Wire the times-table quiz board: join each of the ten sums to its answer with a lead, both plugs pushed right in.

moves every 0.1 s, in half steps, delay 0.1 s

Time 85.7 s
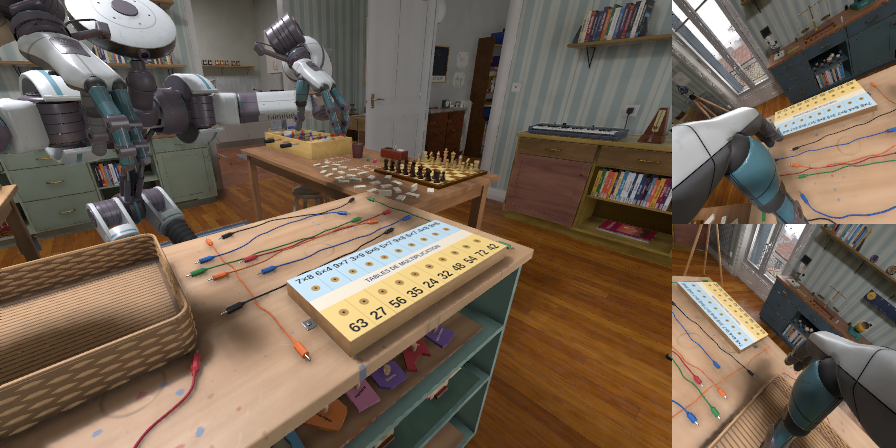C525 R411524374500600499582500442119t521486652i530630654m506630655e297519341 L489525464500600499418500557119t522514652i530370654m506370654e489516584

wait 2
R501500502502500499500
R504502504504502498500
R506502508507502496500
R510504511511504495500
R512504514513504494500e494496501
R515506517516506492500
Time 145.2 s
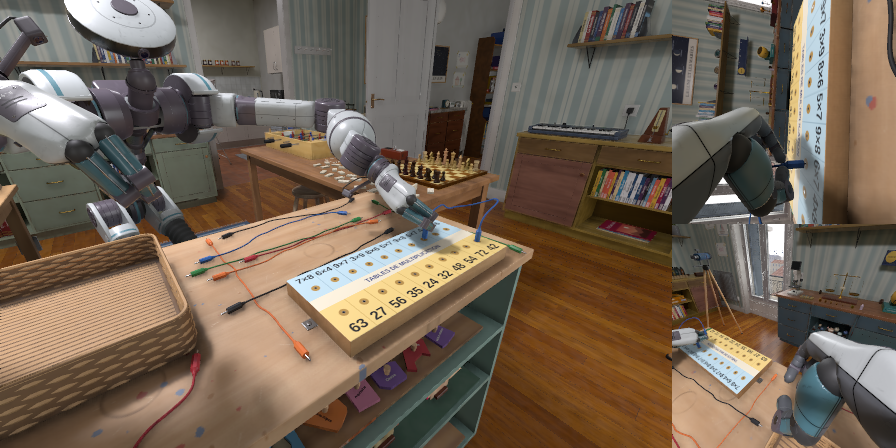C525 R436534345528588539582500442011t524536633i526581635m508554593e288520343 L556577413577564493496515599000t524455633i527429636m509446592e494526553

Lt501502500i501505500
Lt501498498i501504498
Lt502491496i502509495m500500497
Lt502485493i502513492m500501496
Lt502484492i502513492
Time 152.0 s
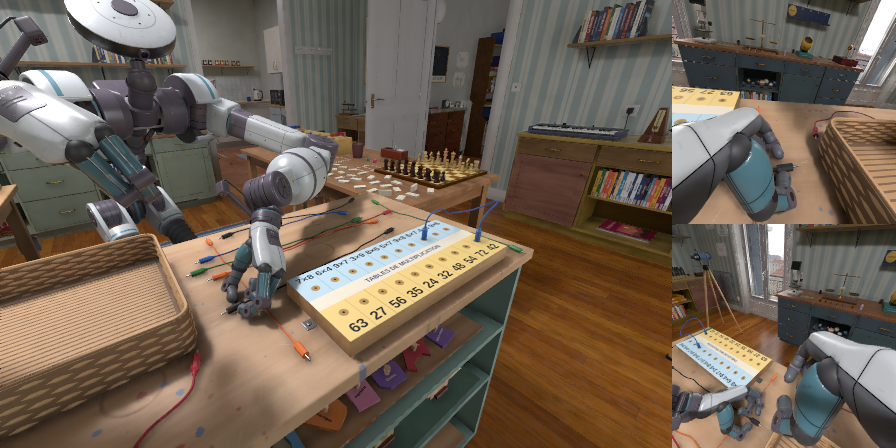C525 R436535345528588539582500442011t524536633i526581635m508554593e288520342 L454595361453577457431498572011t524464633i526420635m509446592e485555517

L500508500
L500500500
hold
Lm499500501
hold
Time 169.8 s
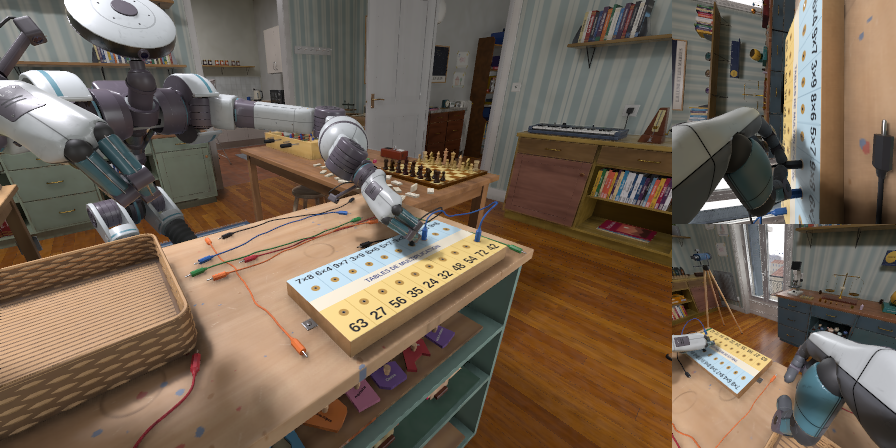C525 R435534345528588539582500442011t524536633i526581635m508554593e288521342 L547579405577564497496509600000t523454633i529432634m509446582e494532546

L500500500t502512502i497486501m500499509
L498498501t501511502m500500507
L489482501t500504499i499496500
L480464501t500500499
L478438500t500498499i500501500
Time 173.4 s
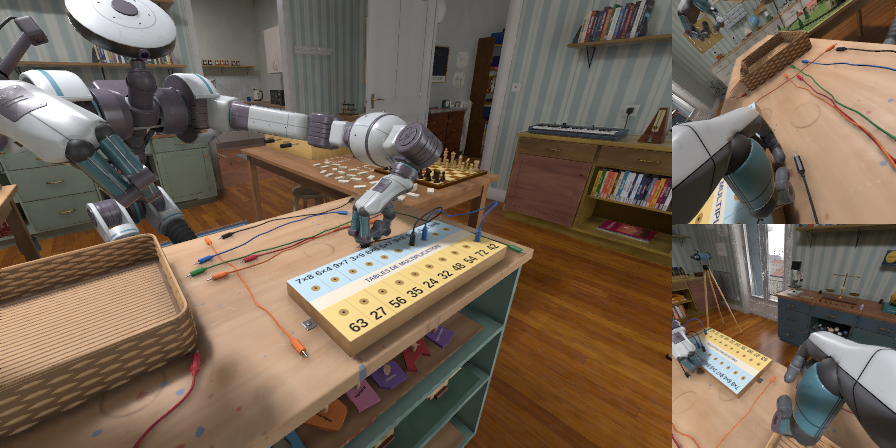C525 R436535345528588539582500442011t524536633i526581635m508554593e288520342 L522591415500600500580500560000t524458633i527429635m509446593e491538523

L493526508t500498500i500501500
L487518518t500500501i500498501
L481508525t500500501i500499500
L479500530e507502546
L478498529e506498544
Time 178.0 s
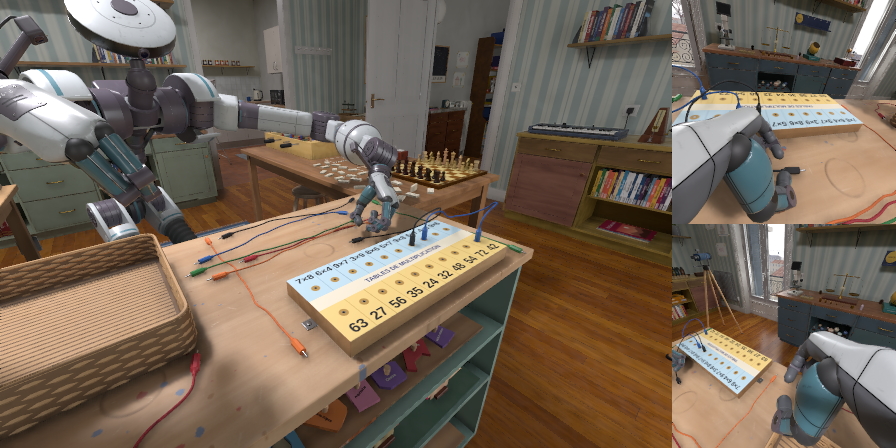C525 R435534345528588539582500442011t524536633i526581635m508554593e288520343 L517590429445576467446498584011t524464634i526419635m509445593e489542573

L488528486500512500500
L490522494
L495512498
hold
hold
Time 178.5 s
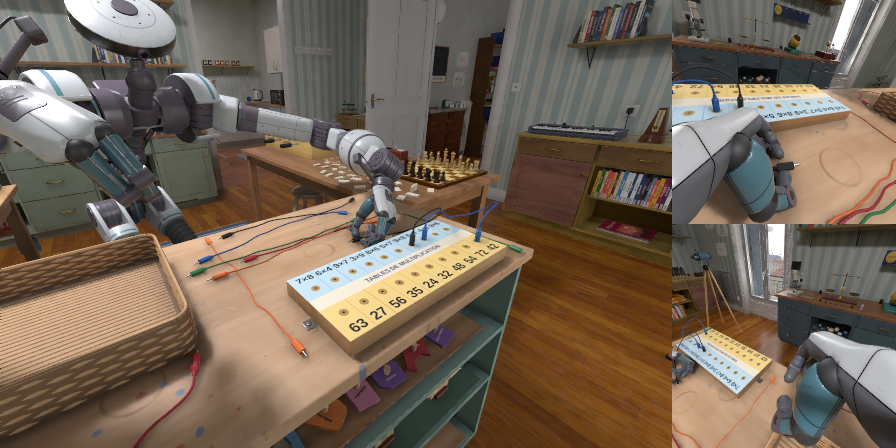C525 R436534345528588539582500442011t524536633i526581635m508554593e288520343 L515595426442576471453498588011t525464633i526419635m509445593e489545569

hold
Lt499501500
Lt499495500i500503500
L500502500t499494500i500505500
Lt499495500
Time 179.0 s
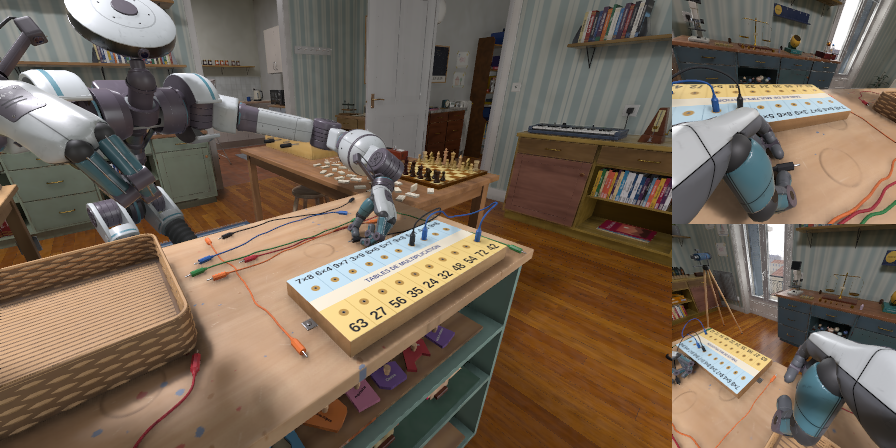C525 R436534345528588539582500442011t524536633i526581635m508554593e288520342 L515595426442576471453498588007t524461633i526422635m509445593e489545569

Li501505500
Lt500499500i501505500
Lt500498500
Lt499497500i500505500
Lt499496500i500505500
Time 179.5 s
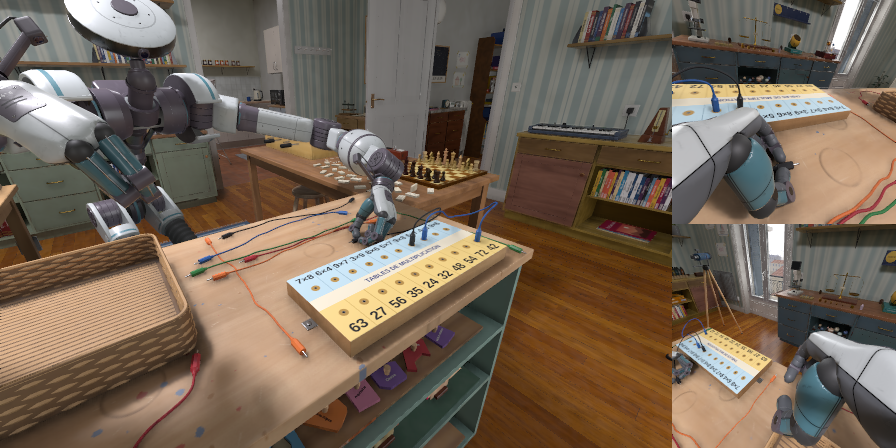C525 R436534345528588539582500442011t524536633i526581635m508554593e288520343 L515595426442576471453498588001t525458633i527428635m509445593e489545569

Lt499500500i500501500
Lt500496498i501504498m500501498
Lt501492496i502508496m500501496
Lt501489495i502510495
Lm500500496
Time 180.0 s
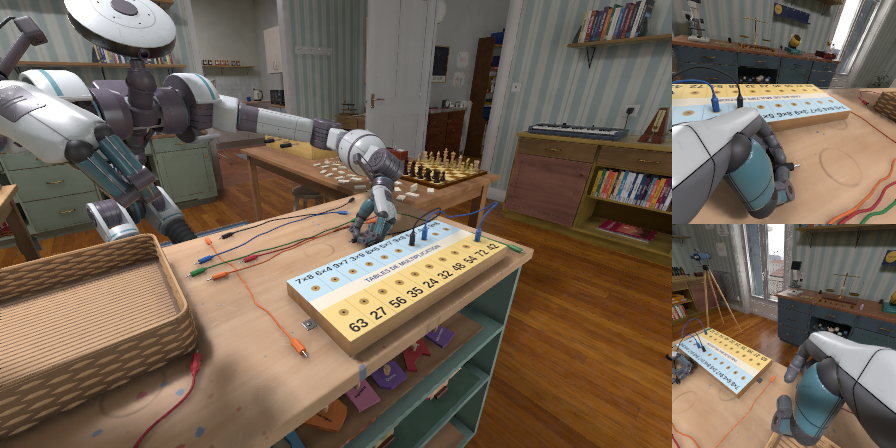C525 R436534345528588539582500442011t524536633i526581635m508554593e288520342 L515595426442576471453498588000t525457633i528431635m509446590e489545569

Lm500500496
Lm500500496
Lm500500496
Lm500500496
hold
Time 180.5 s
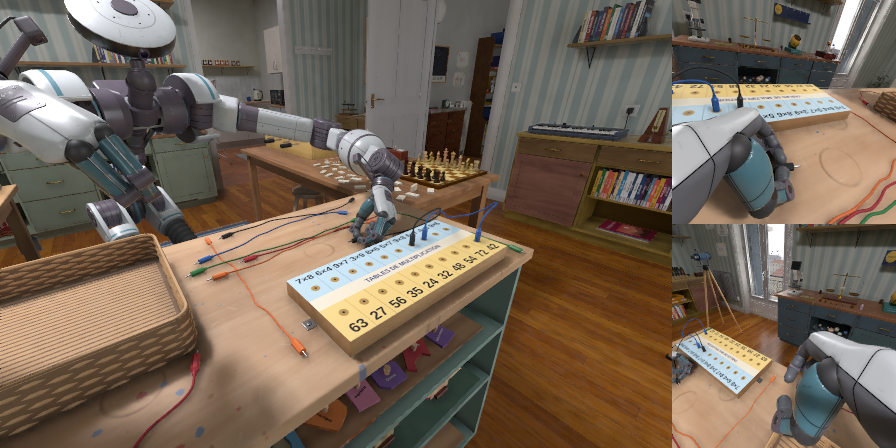C525 R436534345528588539582500442011t524536633i526581635m508554593e288520342 L515595426442576471453498588000t525456633i528431635m509446584e489545569

Lm500500496
hold
hold
Lm500499498
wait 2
L504484496
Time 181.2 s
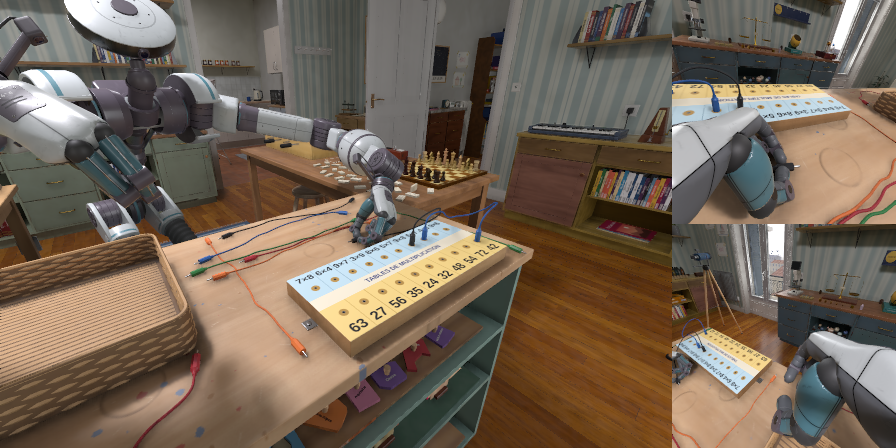C525 R436534345528588539582500442011t524536633i526581635m508554593e288520342 L515595426442576471453498588000t525456633i528431635m509445579e489545569

L512464492502500499500e507478492
L521438488502500495500t501492497i501508496m500499500e512462488
L525422488505498488500t501495498i501505497e512452488
L532398484511496477500t501496499i501504498e514428484
L538380481516492465500t501495498e516406479
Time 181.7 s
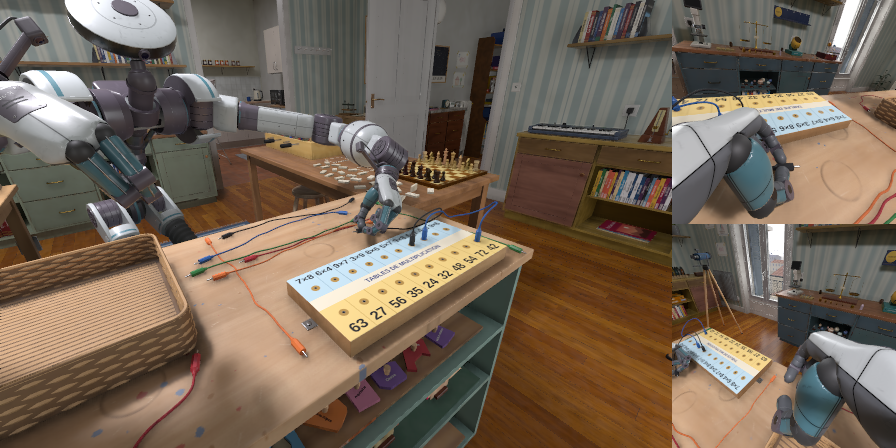C525 R436534345528588539582500442011t524536633i526581635m508554593e288520342 L519583424446580472452498588000t524456633i528430636m509444578e492536566

L542370481520492459500e515392472
L542370481523490457500t501494498i501506497
L547370481523490457500t501493497
L552372479523490457500t501492497i501508496e502400445
L561380479525490456500t501491496i501508495e498404434
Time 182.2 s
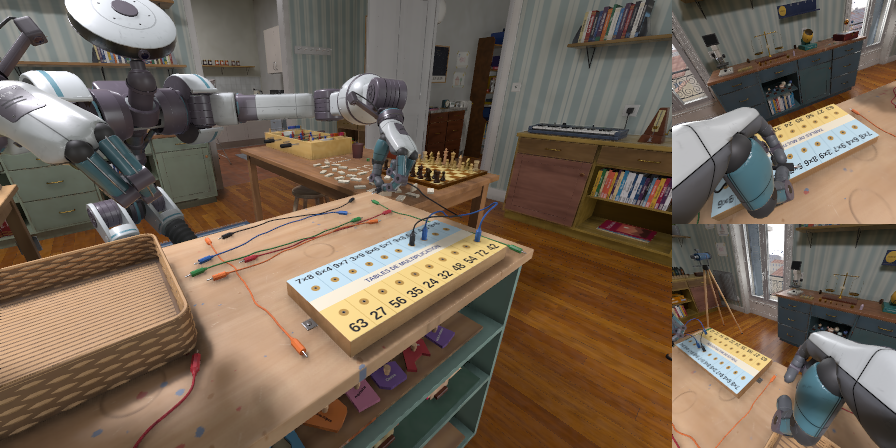C525 R436534345528588539582500442011t524536633i526581635m508554593e288521342 L531551420478596485445501583000t524456633i528430636m509444578e494511557

L568386475526490458500i501509495e495406427
L581402473527488460500e490416416
L595414471527488460500
L606422465527490460500
L613450466529490459500
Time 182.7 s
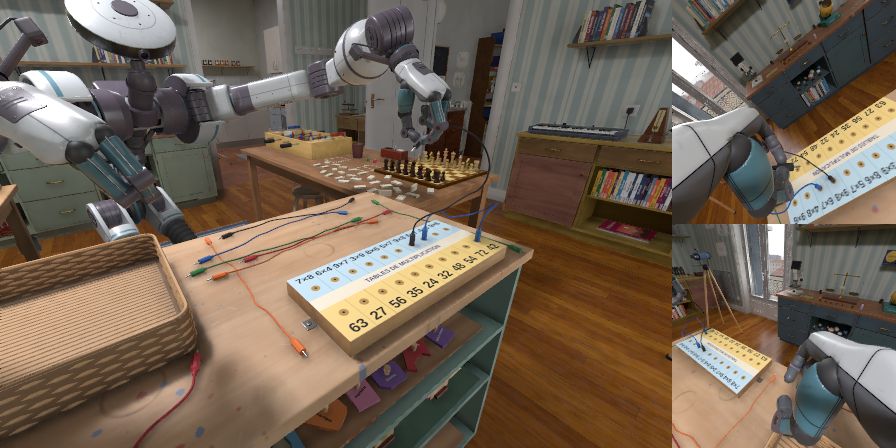C525 R436534345528588539582500442011t524536633i526581635m508554593e288520342 L553525415512599506438503578000t524456633i528430636m509444578e491491535

L617484462529488459500e474472379
L612524460529488459500e474492379
L580576463531488458500
L545618469531488460500
L511646477533488459500e493556436
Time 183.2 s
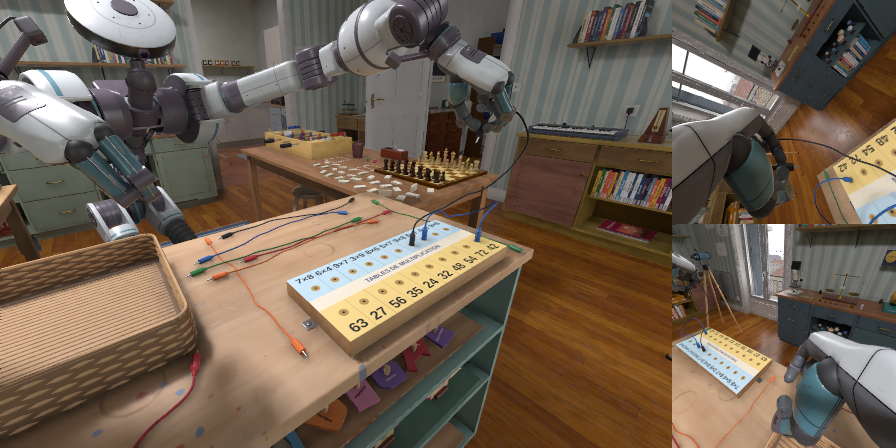C525 R436535345528588539582500442011t524536633i526581635m508554593e288520342 L578528407541585532431505572000t524456633i528430636m509444578e486492509

L493652481532488462500e489558443
L483652484525490470500e489562452
L484642486515494481500e492564457
L489626492509498491500e496564469
L493602495e497552481
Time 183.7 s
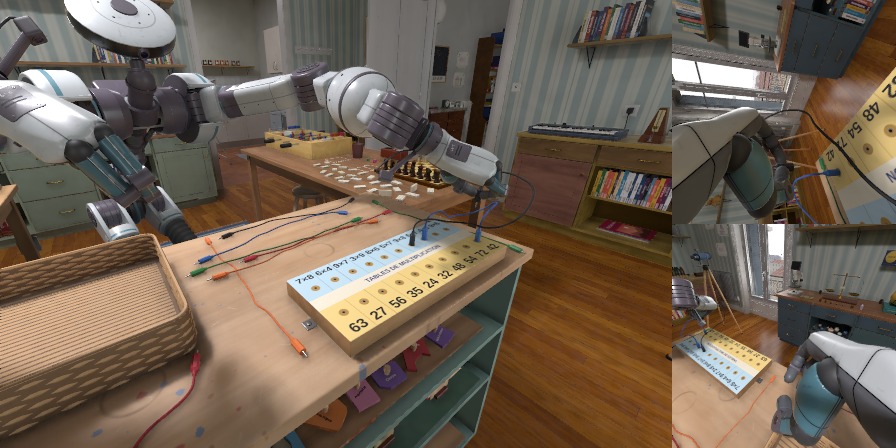C525 R436535345528588539582500442011t524536633i526581635m508554593e288521342 L577562404556565552427508568000t524456633i528430636m509444578e484506497

L496574497e498538487
L496556500t502495498i501506497
L498532501t501496498i500504497
hold
L500502500
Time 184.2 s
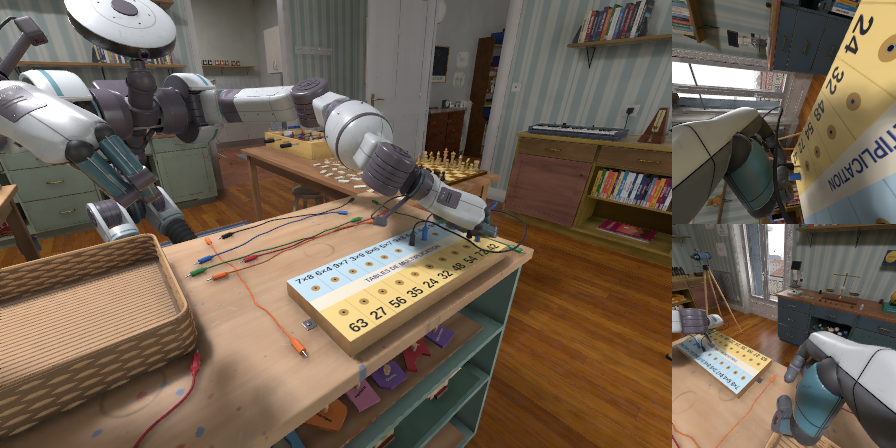C525 R436535345528588539582500442011t524536633i526581635m508554593e288520342 L577577403556564552427508568000t524456633i527430636m509444578e483513495

hold
hold
hold
hold
hold
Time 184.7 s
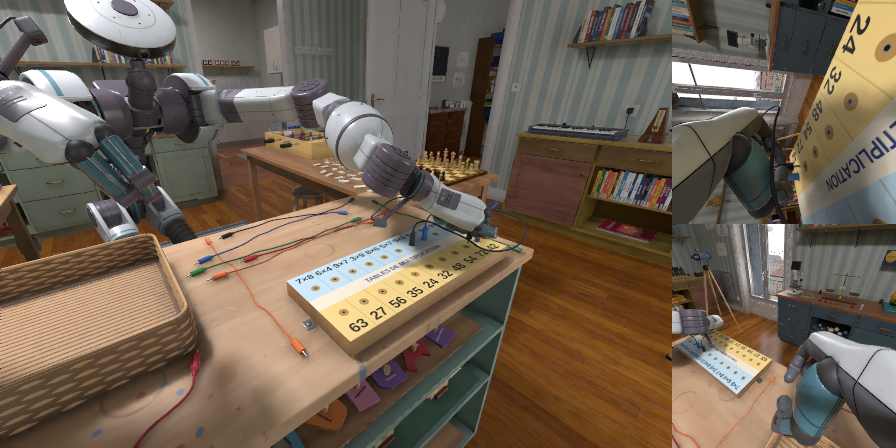C525 R436534345528588539582500442011t524536633i526581635m508554593e288520342 L577577404556564552427508568000t524456633i527430635m509444578e483513495

hold
L498504501
L498510501
L498512501
L498512501
L497510499
L497510499
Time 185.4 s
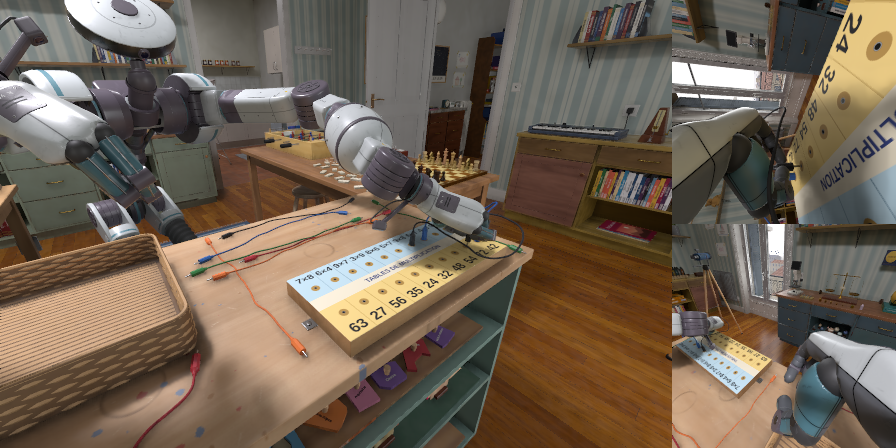C525 R436535345528588539582500442011t524536633i526581635m508554593e288520342 L576579404556564552427508568000t524456633i527430635m509444578e483514495

hold
L500504500i501505498
Lt501495498i501506497
Lt501494498i501507497
Lt501493497i501508496
